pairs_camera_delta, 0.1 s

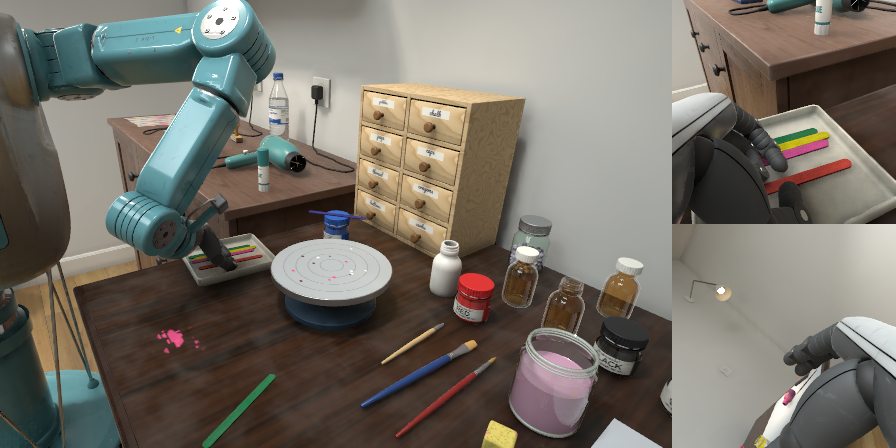R -458 28 210, 93 -22 30, 36 30 -88, 96, tips 15 -12 123, 21 106 124, 4 106 125. L -184 69 739, 52 61 60, 47 38 -80, 5, tips 18 -33 106, 18 -61 108, 7 -44 74. Camera 1124, 4 -91 -41

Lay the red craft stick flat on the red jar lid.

L: position x=+0 y=+5 z=+2 rotation rx=+0.0 ry=+0.0 rz=-0.3 grip=+1 thumb thumb_x=+0 thumb_y=+0 thumb_z=+0 index index_x=+0 index_y=+0 index_z=+0 middle middle_x=+0 middle_y=+1 middle_z=+0
